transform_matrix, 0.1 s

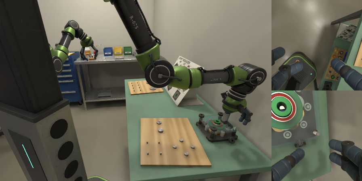R 323 -683 105, 25 -31 -92, 46 -79 40, 38, tips 0 -28 146, 12 27 147, -12 27 147. L 512 279 307, 18 3 -98, 66 -75 10, 57, tips 0 31 145, 12 -57 147, -12 -29 147. Base. Camera -345 -508 515, 82 40 -41, 42 -91 -3
right matrix: 0.852 0.459 0.251 0.323 0.521 -0.794 -0.314 -0.683 0.056 0.398 -0.916 0.105; gripper: 0.038; thumb: 0.000 -0.028 0.146; index: 0.012 0.027 0.147; middle: -0.012 0.027 0.147
left matrix: 0.733 0.657 0.177 0.512 0.663 -0.748 0.029 0.279 0.151 0.096 -0.984 0.307; gripper: 0.057; thumb: 0.000 0.031 0.145; index: 0.012 -0.057 0.147; middle: -0.012 -0.029 0.147
base: 0.000 0.000 0.000

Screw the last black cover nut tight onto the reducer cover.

right matrix: 0.968 0.021 0.248 0.317 0.094 -0.953 -0.287 -0.683 0.231 0.301 -0.925 0.104
left matrix: 0.733 0.657 0.177 0.512 0.663 -0.748 0.028 0.279 0.150 0.097 -0.984 0.307; middle: -0.012 -0.030 0.147
